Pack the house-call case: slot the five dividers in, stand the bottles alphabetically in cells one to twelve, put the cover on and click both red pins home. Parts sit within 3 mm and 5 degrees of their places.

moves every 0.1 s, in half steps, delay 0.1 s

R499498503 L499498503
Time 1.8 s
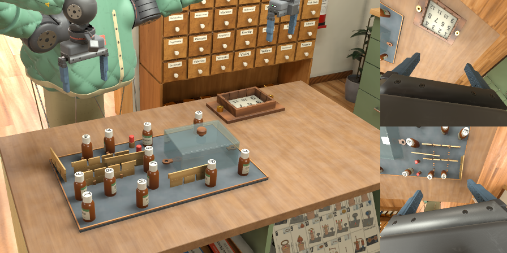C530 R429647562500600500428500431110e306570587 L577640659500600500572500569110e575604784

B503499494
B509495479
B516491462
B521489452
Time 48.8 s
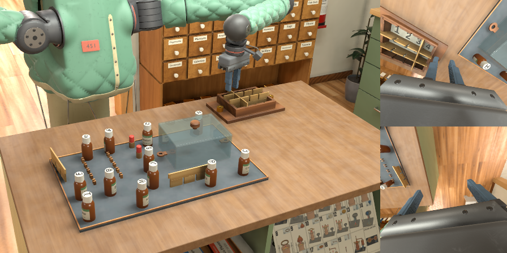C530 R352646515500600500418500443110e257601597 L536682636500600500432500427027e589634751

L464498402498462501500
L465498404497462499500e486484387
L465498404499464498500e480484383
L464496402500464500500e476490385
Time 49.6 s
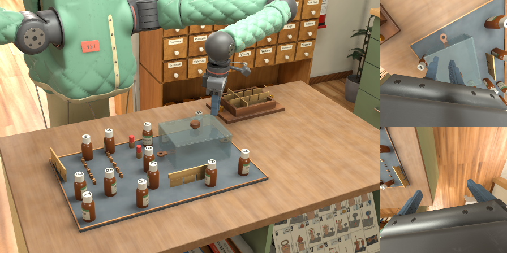C530 R352647514500600500418500443110e257601597 L521682592500600500483500401027e582628703

L464500402498464501500e453496396
L465500404497464499500
L465502404497464499500
L467506407498464501500
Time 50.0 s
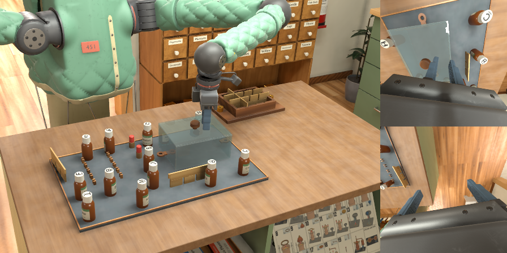C530 R352647514500600500418500443110e257601598 L513682570500600500511500401027e572626682

L473512420500468500500e446508415
L478514435499474498500
L480512445497478499500
L482512453498482501500
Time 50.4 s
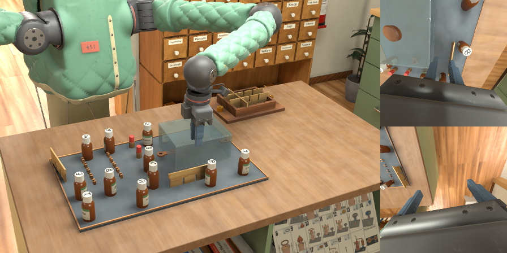C530 R352647514500600500418500443110e256601598 L506685550500600501536501407027e560627664

L486510462498486501500
L492510475497490499500
L497508488
L500504500500498500500
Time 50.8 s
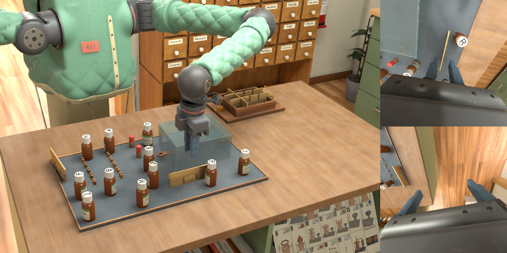C530 R352647514500600500418500443110e256601598 L503688542500600500545500411027e556629658

L500500504
hold
L499498503
hold
L499500503
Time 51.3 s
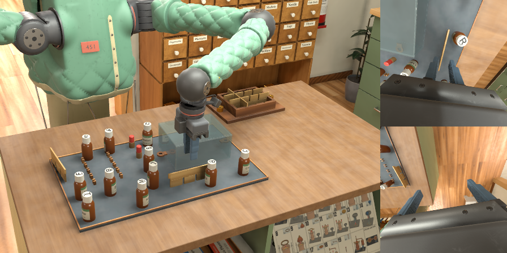C530 R352646514500600500418500443110e256601598 L503689542500600500546500411027e556629658

L500512504
L500526504e491514486
L502544504
L501556502
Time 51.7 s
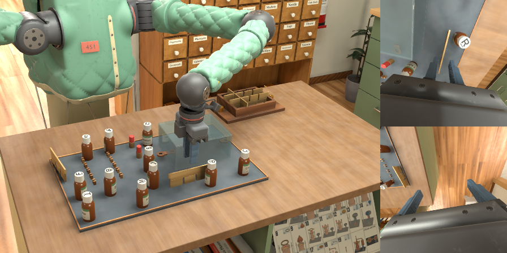C530 R352646515500600500418500443110e256601598 L503695543500600500546500411027e557631658

L502564504
L499554503
L499538503
L499518503e490510487
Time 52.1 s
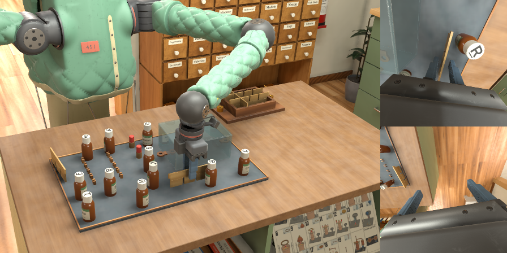C530 R352647514500600500418500443110e256601598 L503707542500600500546500411027e557638657

Le490504487
hold
L502496504500500500474
hold
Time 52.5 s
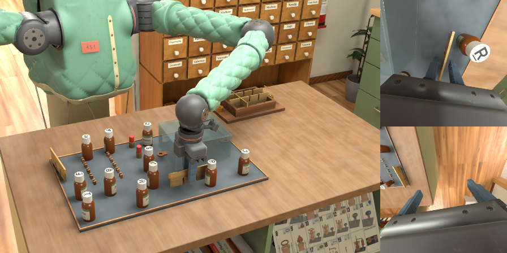C530 R352646515500600500418500443110e256601598 L503708543500600500546500411027e557638657

L501498502
hold
hold
hold
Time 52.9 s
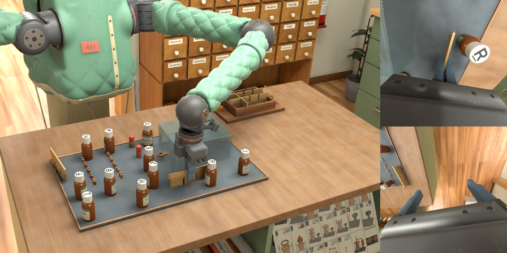C530 R352646514500600500418500443110e256601598 L503708543500600500546500411004e557638657

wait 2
L501486502
L502474504
L502458504
L501448506500502500500
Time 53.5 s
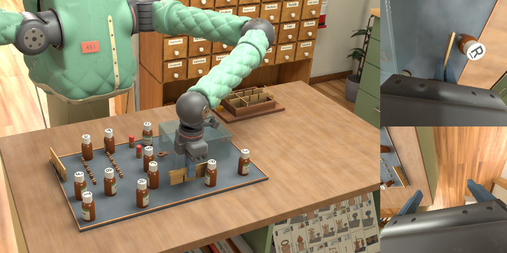C530 R352647514500600500418500443110e256601598 L503705543500600500546500411004e557637657

L504440513500506500500
L510438526498508501500e508478512
L516436539498512501500e516474524
L519430549500516500500e519472531
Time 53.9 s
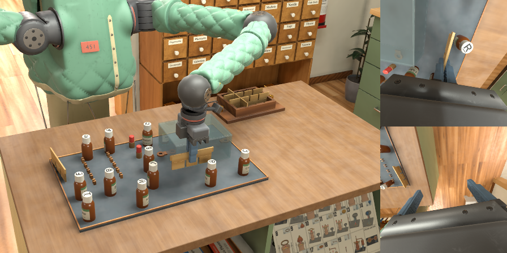C530 R352646514500600500418500443110e256601598 L505693546500600500541500409004e559632660

L523436558501520502500e525482539
L527444567501524502500e529482546
L535458583501528502500
L538470595501532502500
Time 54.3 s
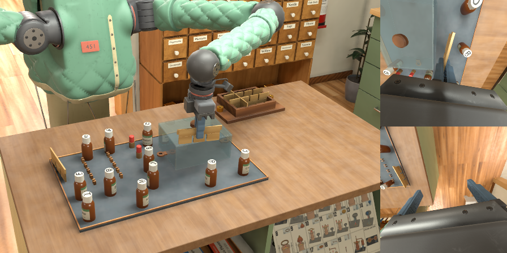C530 R352647515500600500418500443110e256601598 L510681559499600499526500404004e566625671

L541482600501536502500
L540490603501536502500e543508581
L541494600501534502500e540508583
L541496600501536502500e536512585
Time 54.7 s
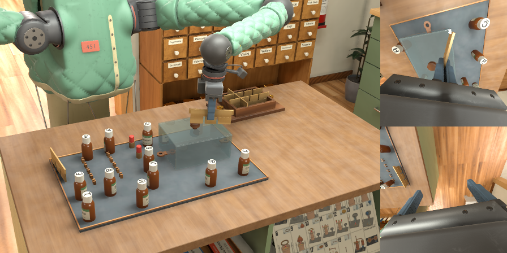C530 R352646515500600500418500443110e256601598 L519677580498600500500500400004e576626690

L539500601501536502500
L542498602501536502500
L542498602501536502500
L543498604501536502500e522518592
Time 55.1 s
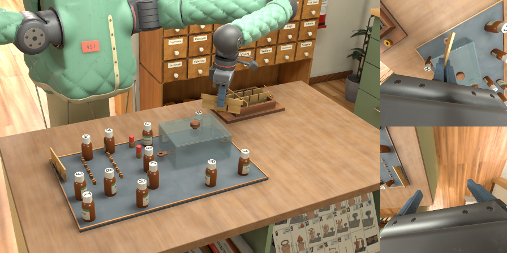C530 R352646515500600500418500443110e256601598 L527677601497600500473499404004e584628712

L542498602503534501500e517512592
L539500601503534501500e513514591
L540502603501536502500e509518598
L541504600501536502500
